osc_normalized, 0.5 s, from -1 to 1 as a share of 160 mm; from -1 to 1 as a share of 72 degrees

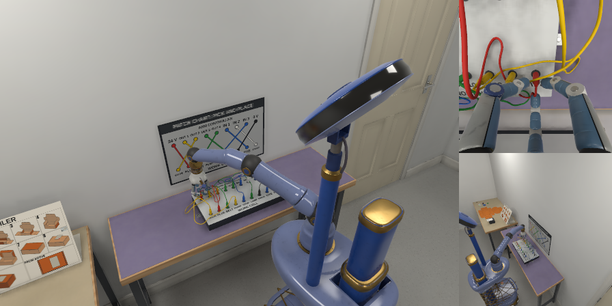R 646 242 86, 1 -1 -100, 64 77 0, 24, tips 0 -20 147, 17 9 146, -17 10 147. Base. Camera -456 742 1157, 69 -44 -57, -57 -82 -6

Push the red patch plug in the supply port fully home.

[-0.050, 0.019, 0.019, 0.000, 0.000, 0.000, 0.66, 0.000, 0.008, -0.007, 0.000, 0.000, 0.000, 0.000, 0.000, 0.000, 0.000, 0.000, 0.000]
